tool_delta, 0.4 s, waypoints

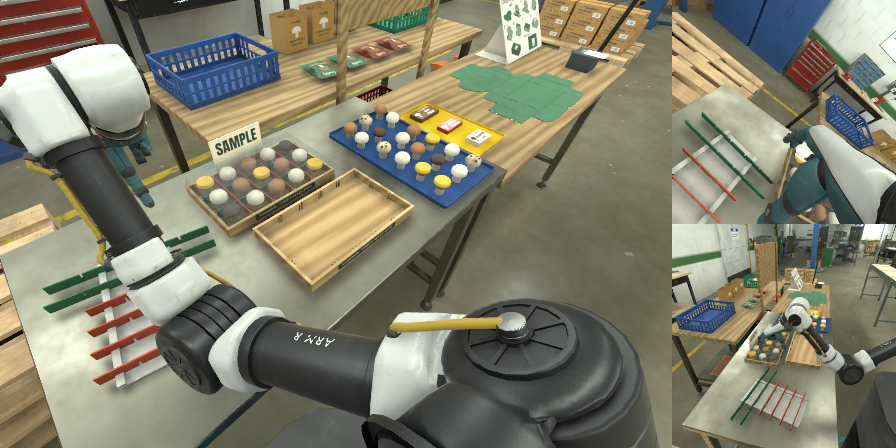R -333 360 426, 0 100 0, -68 0 73, 96, tips 15 -12 123, 24 105 124, 6 106 125, -10 40 66, -21 39 59. Base. Head -43 46. Camera 1471, 1 73 68, 100 -2 0

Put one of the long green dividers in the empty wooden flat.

R502499499500500500500t500500500i499500500m500500500r500500500l501499501 B485588507 E501500
